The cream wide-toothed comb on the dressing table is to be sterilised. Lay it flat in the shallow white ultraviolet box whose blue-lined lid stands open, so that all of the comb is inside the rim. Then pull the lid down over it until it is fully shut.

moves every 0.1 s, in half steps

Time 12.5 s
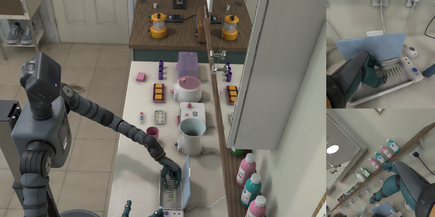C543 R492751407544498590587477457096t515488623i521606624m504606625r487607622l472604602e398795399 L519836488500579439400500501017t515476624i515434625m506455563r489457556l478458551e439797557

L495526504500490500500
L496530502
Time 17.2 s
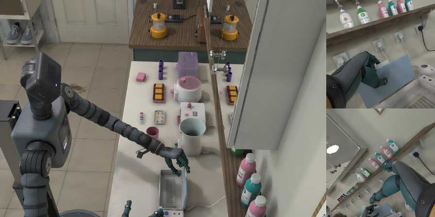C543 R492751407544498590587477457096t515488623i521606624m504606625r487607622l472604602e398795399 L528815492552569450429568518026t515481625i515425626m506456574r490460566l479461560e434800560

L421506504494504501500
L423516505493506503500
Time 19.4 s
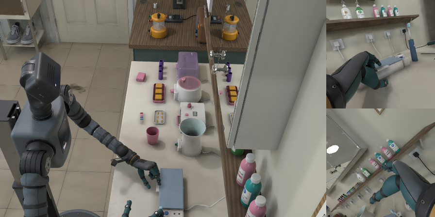C543 R492752407544498590587478457096t515488623i521606624m504606625r487607622l472604602e398795399 L498840492544564437428567518033t515486625i515421625m506456574r490460566l479461560e408809566

L473432504495504497500t500518500i500482500
L466428504492506497500t500518498i501484499
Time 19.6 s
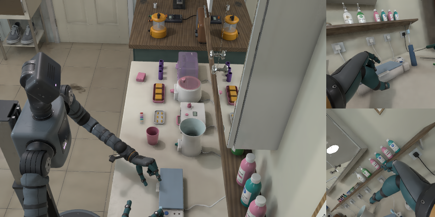C543 R492751407544498590587477457096t515488623i521606624m504606625r487607622l472604602e398794399 L495831493544563435429568518055t515500625i515405625m506456574r490460566l479461560e406807569

L465432503491508496500t500512498i500489498
L472450503492506497500
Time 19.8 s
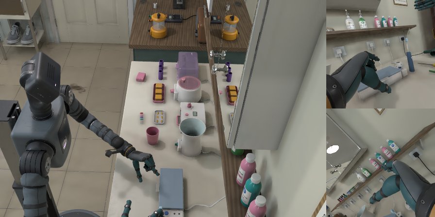C543 R492751407544498590587477457096t515488623i521606624m504606625r487607622l472604602e398794399 L491823493543560432430570518069t515510624i515396624m506456574r490460566l479461560e405806573

L482468502
L490484501498502499500
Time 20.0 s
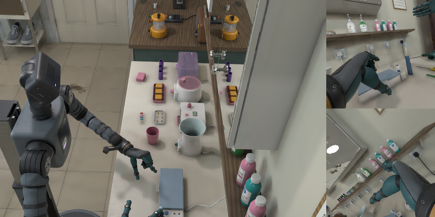C543 R492751407544498590587477457096t515488623i521606624m504606625r487607622l472604602e398794399 L489820493542559431431570518071t515512623i515397624m506456574r490460566l479461560e403805574

hold
hold
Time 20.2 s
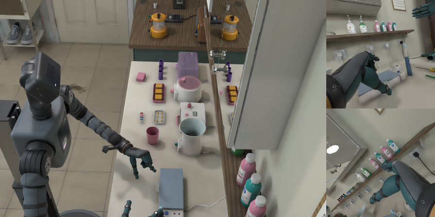C543 R492752407544498590587477457096t515488623i521606624m504606625r487607622l472604602e398794399 L489819493542559431431570518071t515512623i515397625m506456574r490460566l479461560e403805575

hold
hold
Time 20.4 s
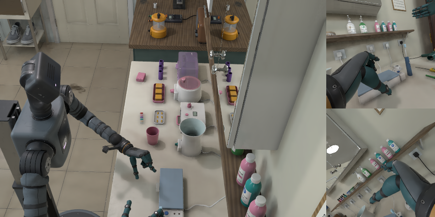C543 R492752407544498590587477457096t515488623i521606624m504606625r487607622l472604602e398794399 L489819493542559431431570518071t515512623i515397625m506456574r490460566l479461560e404805575

hold
hold
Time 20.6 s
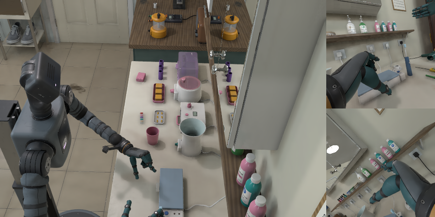C543 R492751407544498590587477457096t515488623i521606624m504606625r487607622l472604602e398794399 L489819493542558431431570518071t515512623i515397625m506456574r490460566l479461560e404805575

hold
hold
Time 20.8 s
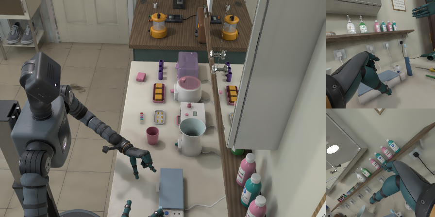C543 R492751407544498590587477457096t515488623i521606624m504606625r487607622l472604602e398794399 L489819493542559431431570518071t515512623i515397625m506456574r490460566l479461560e404805575

hold
hold
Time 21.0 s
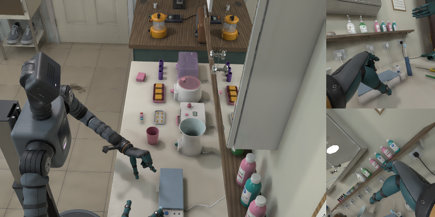C543 R492751407544498590587477457096t515488623i521606624m504606625r487607622l472604602e398794399 L489819493542559431431570518071t515512623i515397625m506456574r490460566l479461560e404805575

done
